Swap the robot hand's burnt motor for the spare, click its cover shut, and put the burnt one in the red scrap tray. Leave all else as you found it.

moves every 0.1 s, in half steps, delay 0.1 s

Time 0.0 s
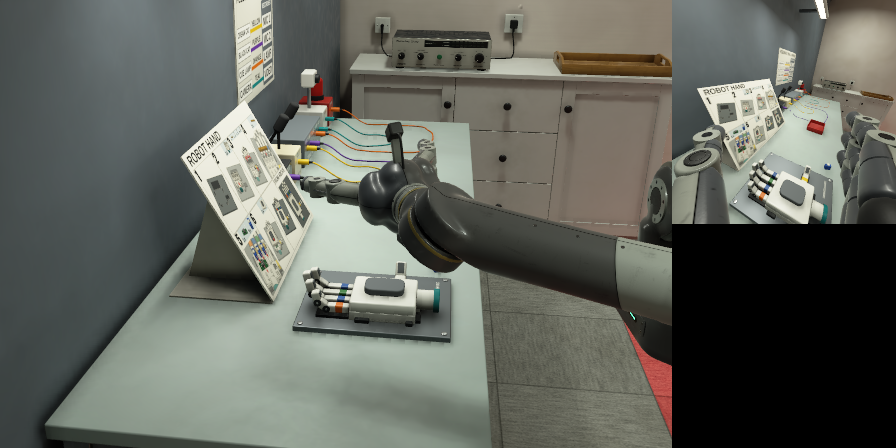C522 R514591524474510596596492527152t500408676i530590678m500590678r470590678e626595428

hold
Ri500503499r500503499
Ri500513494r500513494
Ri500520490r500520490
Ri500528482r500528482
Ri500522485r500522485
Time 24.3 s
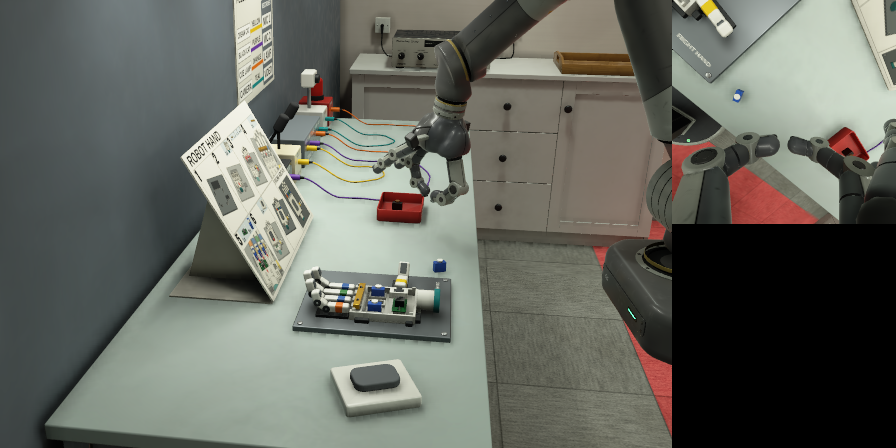C522 R547630609486598511438482576009t500483658i530624657m500515660r470625657e602510530

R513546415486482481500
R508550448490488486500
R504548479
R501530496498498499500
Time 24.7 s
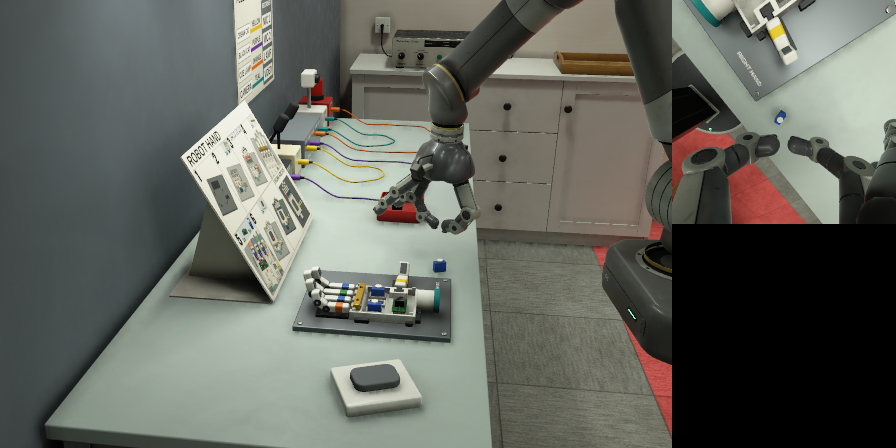C522 R550641589500600501426499567009t500483658i530624657m500515660r470625657e599511527

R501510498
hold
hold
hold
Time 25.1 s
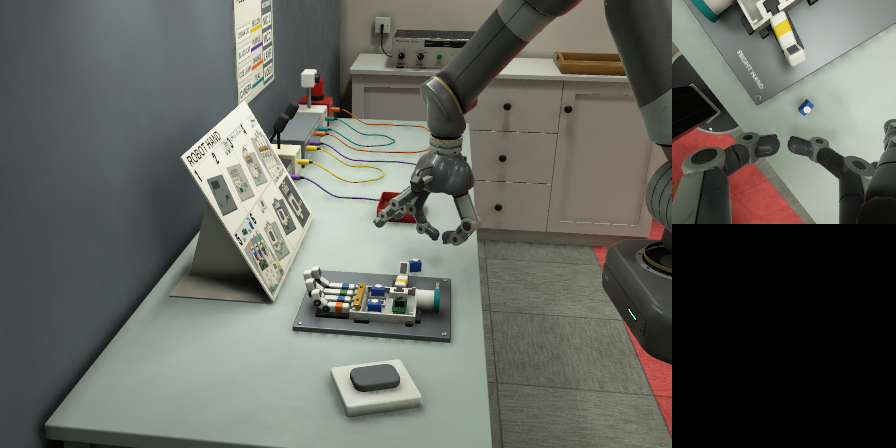C522 R550645589500600500425500566009t500483658i530624657m500515660r470625657e596513528

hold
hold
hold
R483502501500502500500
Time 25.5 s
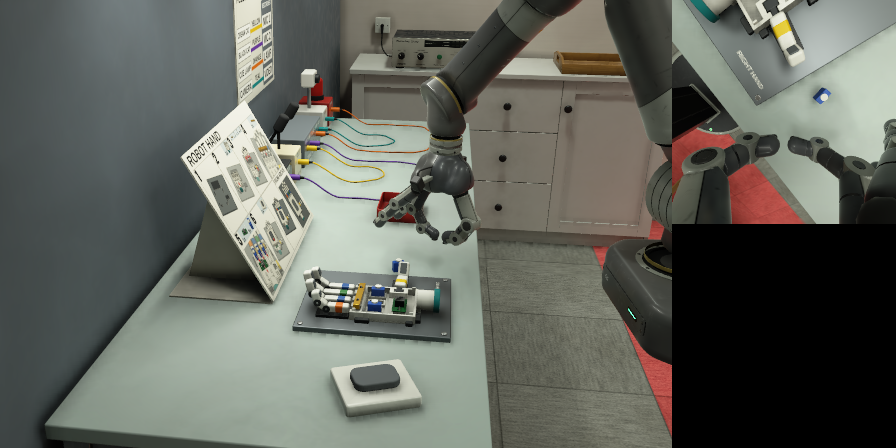C522 R550645589500600500425500566009t500483658i530624657m500515660r470625657e596513528

R464504500500504500500
R445506500498506499500e456524490
R440506501498508499500
R447504501500508500500
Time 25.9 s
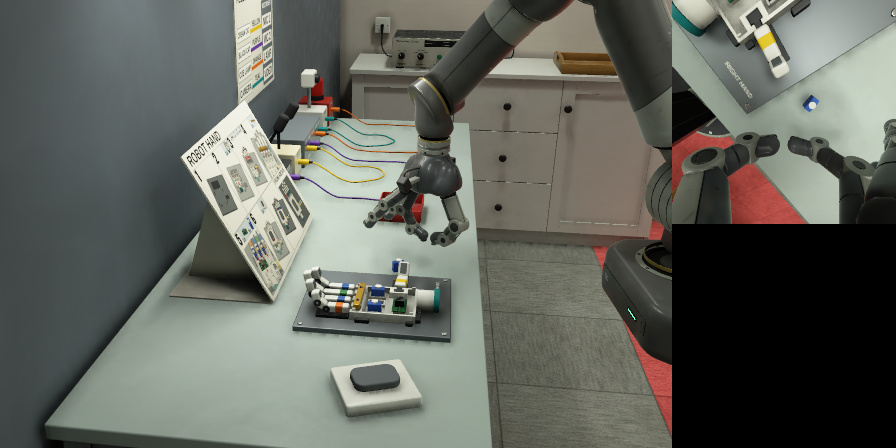C522 R543645589501600500427501568009t500483658i530624657m500515660r470625657e590516527

R461504501
R479502498
hold
hold
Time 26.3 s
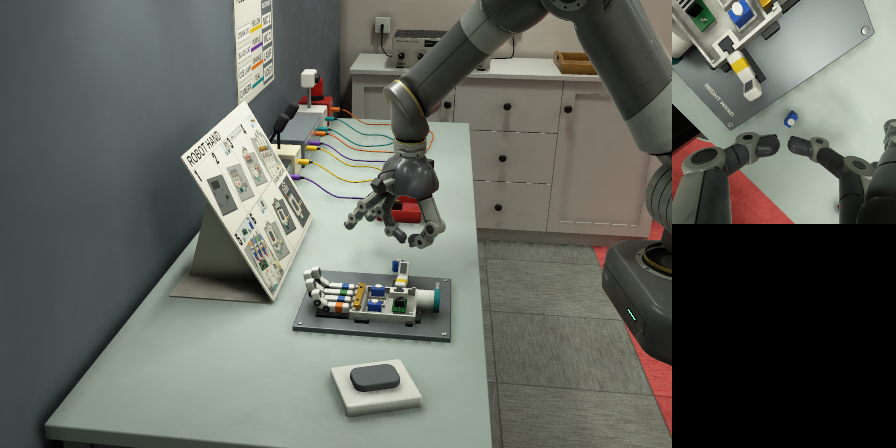C522 R534646589501600499429501571009t500483658i530624657m500515660r470625657e584520526

hold
hold
R484498502
R473498501502500501500
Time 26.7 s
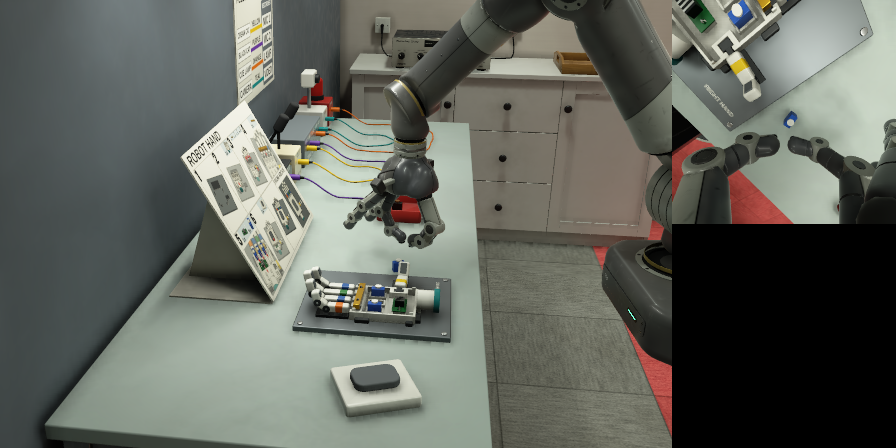C522 R534646589501600500429501571009t500483658i530624657m500515660r470625657e584519526

R480500501
hold
hold
R500500500
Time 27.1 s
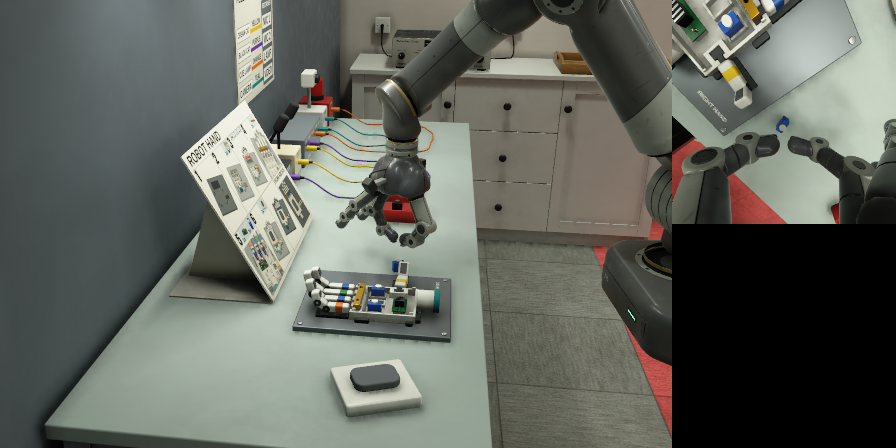C522 R531646589500600500429500571009t500483658i530624657m500515660r470625657e582521526

hold
hold
R498516499499500502500
R498532499
R498536499
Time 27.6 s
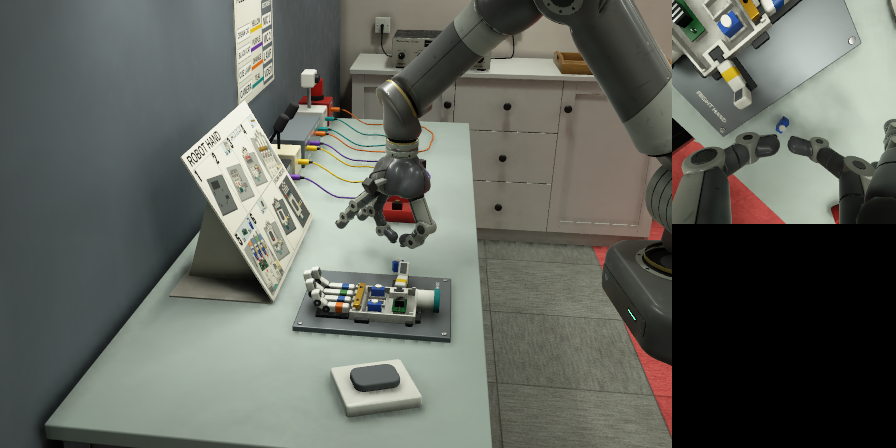C522 R530647589500600500429500571009t500483658i530624657m500515660r470625657e582521527

R500528500
R501522498
R501516498
R500508500
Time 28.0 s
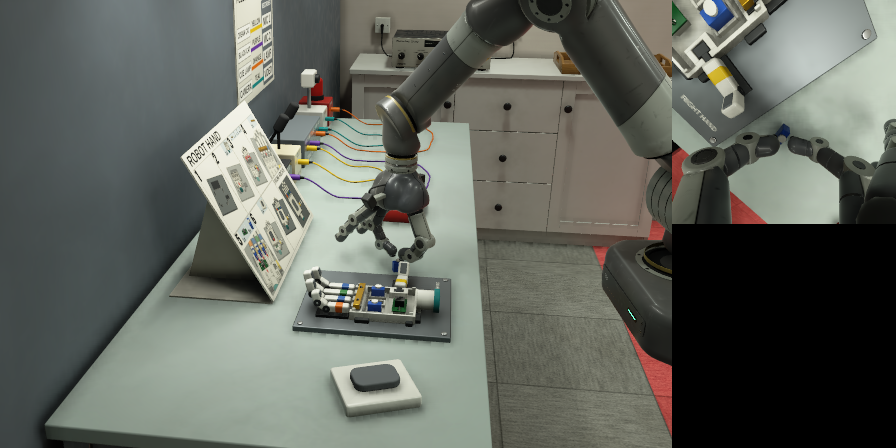C522 R530653589500600500429500571009t500483658i530624657m500515660r470625657e578524528

hold
hold
Rt500505500m500495500
hold
Rm500495500
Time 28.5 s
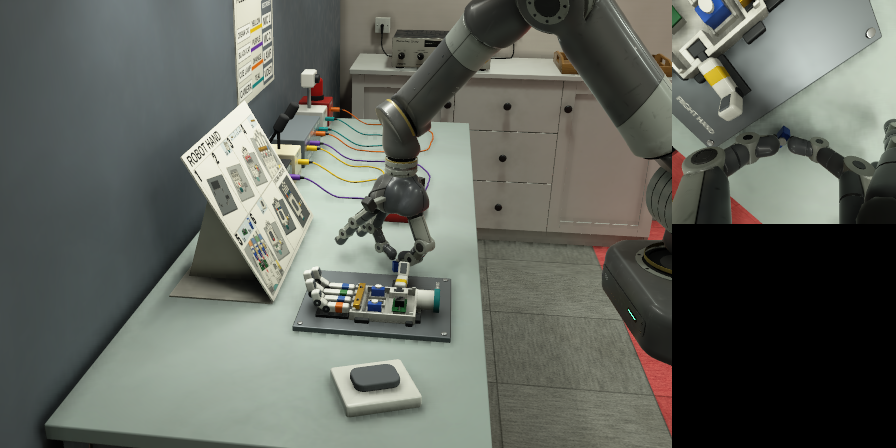C522 R530655589499600500429500571007t500483658i530624657m500514660r470625657e578524528

Rt500499500m500499500
Rt500501499i500497503m500496498r500498502
Ri500495504r500495504
Rt500502499i500494505r500494505
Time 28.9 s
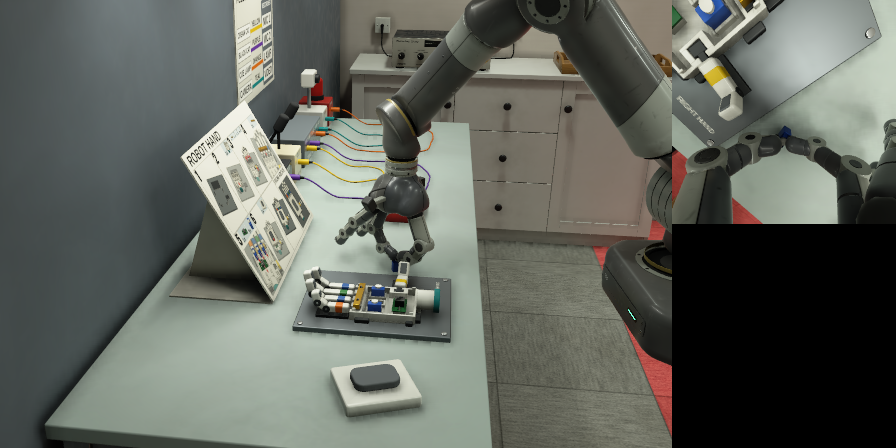C522 R530655589499600500429500571003t500485658i530624657m500512661r470625657e578524528

Ri500493506r500495504
Rr500493505
R500496500i500494505
R500488500i500495504r500494504
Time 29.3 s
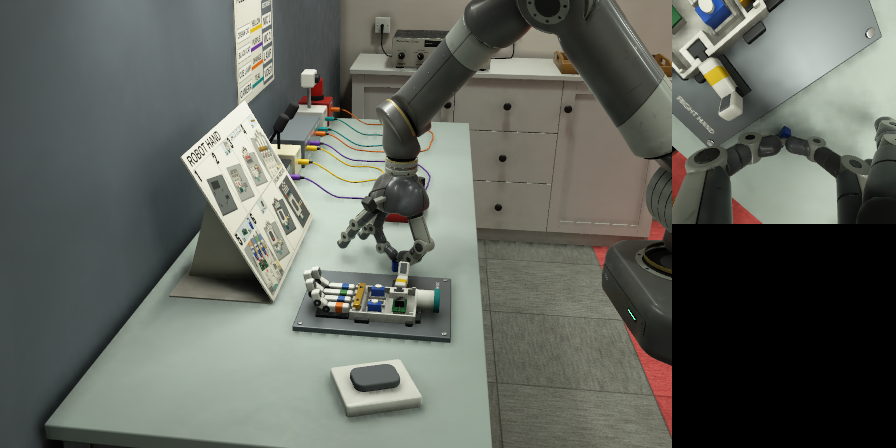C522 R530655589499600500429500571003t500485658i530617663m500512661r470618663e578524528

R500476500r500496503
R500462500
R498444492500502500500i500500499
R493426474500506500500
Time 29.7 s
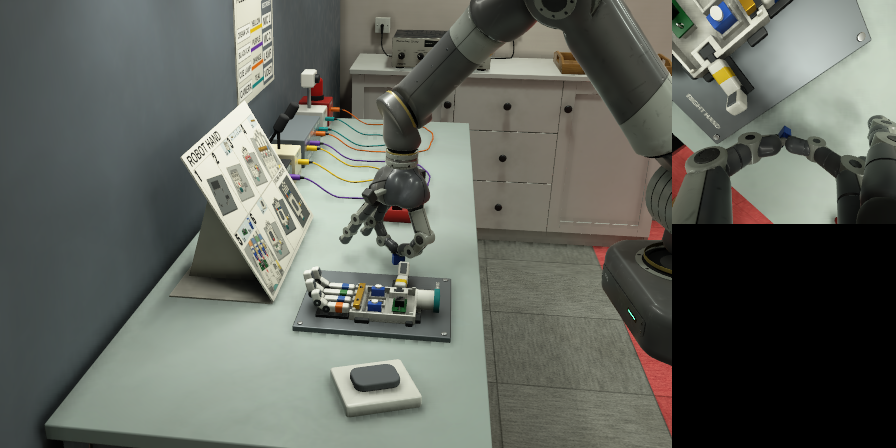C522 R530650589499600500429500571003t500485658i530612667m500512661r470612667e581522527

R485426450498512499500i500500499
R476444424499518497500i500499501r500499500
R470468406499522497500e524490449
R470486399501522498500e515496448
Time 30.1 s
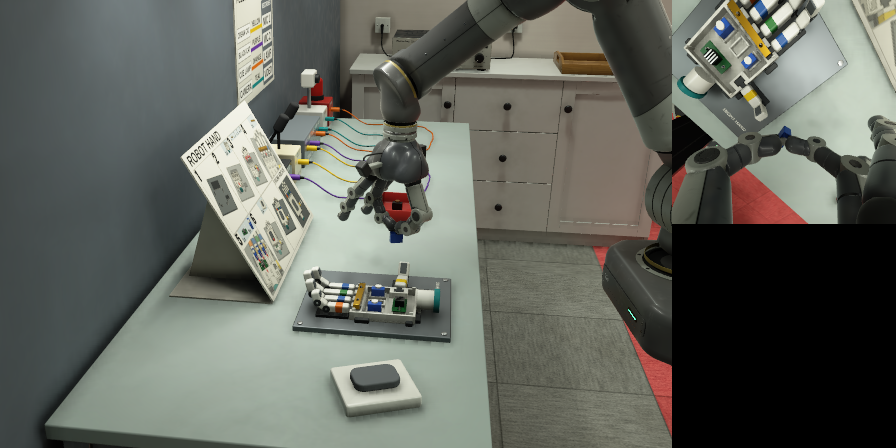C522 R527635578499600500436500577003t500485658i530612666m500512661r470611668e590516521

R469498398500524500500e510500452
R469508398498524499500
R474528411498520499500
R481556437500514500500
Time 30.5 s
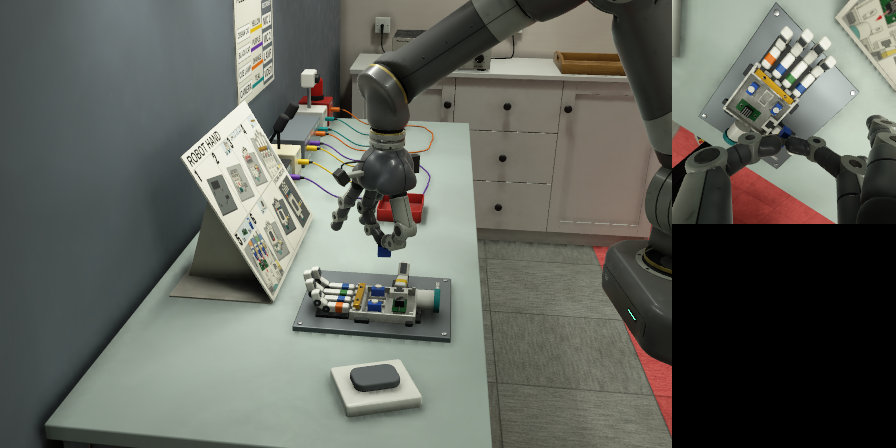C522 R521634556500600500451500587003t500485658i530611668m500512661r470610668e593516510

R490566465500508500500
R496556488
R501536498
R502516501
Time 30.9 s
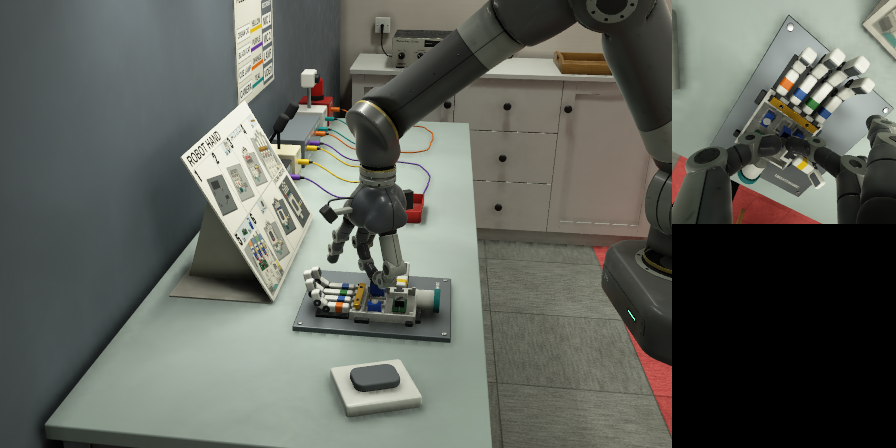C522 R518646547501600501458500591003t500485658i530611668m500512661r470610668e586521504

R500502500499500502500
hold
hold
hold
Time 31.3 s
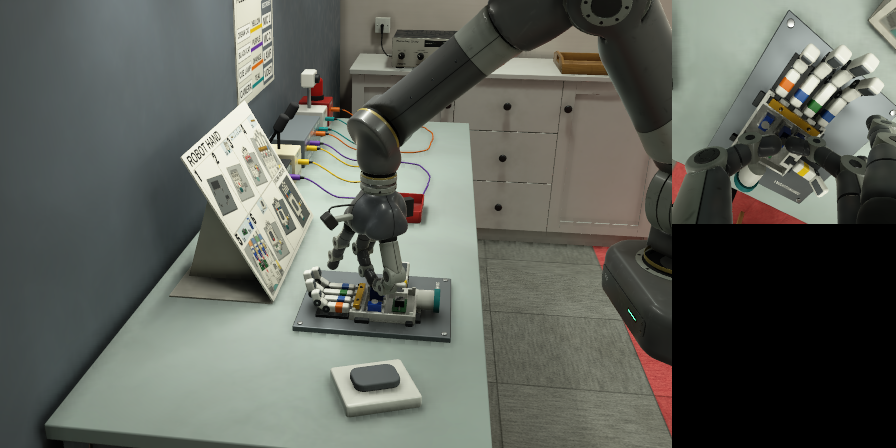C522 R518648547500600500458500591003t500485658i530611668m500512661r470610668e585521504

hold
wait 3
R499504497500506500500
R499506497500510500500
R498508499498508499500
